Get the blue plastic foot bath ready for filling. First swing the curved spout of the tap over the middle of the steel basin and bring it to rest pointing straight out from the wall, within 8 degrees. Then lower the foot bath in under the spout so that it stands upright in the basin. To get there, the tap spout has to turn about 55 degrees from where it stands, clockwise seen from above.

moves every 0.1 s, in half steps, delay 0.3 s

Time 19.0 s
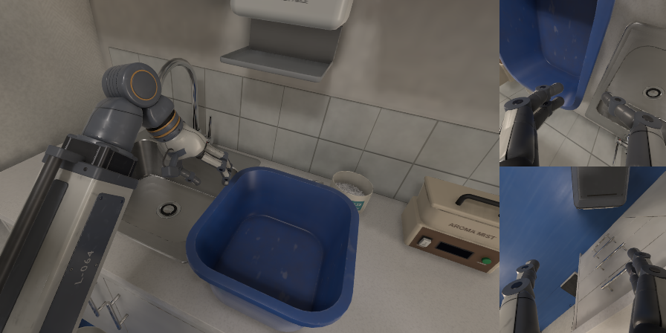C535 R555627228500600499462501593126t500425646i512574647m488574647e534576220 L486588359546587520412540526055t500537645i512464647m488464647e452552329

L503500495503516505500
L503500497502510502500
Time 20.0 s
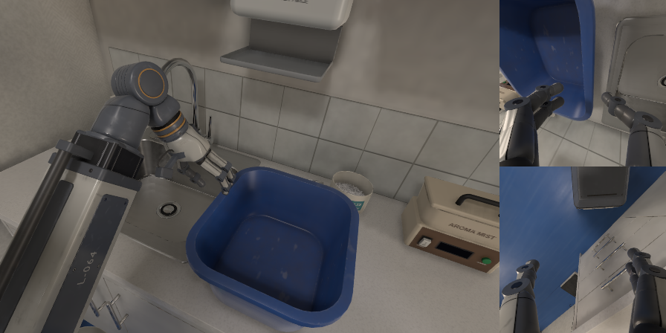C535 R555627228500600499462501593126t500425646i512574647m488574647e534576220 L487589357546588513418536545055t500537645i512464647m488464647e454552331

L513556505481502502500
L513558499481502502500t500496500i500504500m500504500
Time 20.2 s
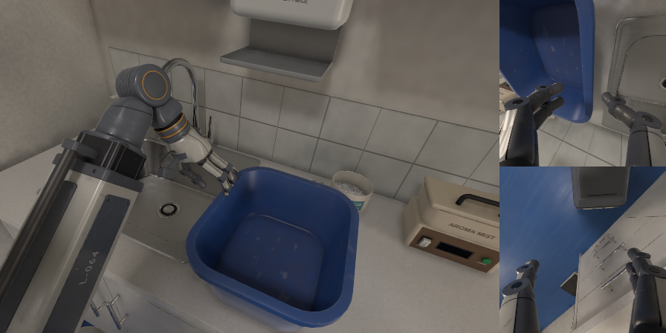C535 R555627228500600499462501593126t500425646i512574647m488574647e534576220 L488593358545589508418537544055t500537645i512464647m488464647e455554334

L511556496483500505500t500488500i500512500m500512500
L511554496485500505500i500512500m500512500
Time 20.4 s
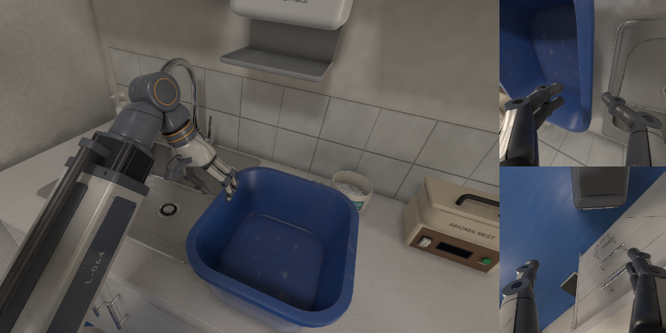C535 R555627228500600499462501593126t500425646i512574647m488574647e534576220 L489597359544590503418538543055t500537645i512464647m488464647e456556337

L511550494485500503500t500488500i500512500m500512500
L511546494487500503500t500488500i500513500m500512500
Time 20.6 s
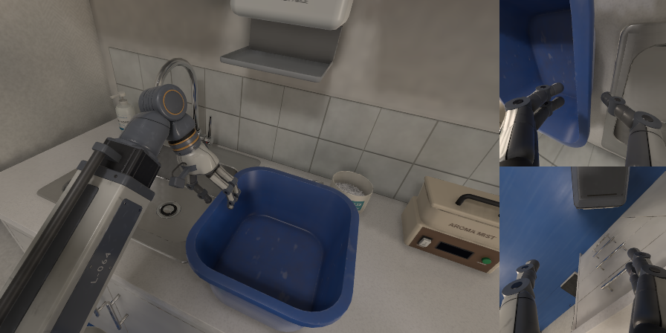C535 R555627228500600499462501593126t500425646i512574647m488574647e534576220 L491605358543590495418541540048t500533645i512467647m488468647e458563341

L509540496491500504500t500497499i500503499m500503499
L509534498493500503500t500488496i500510497m500510497
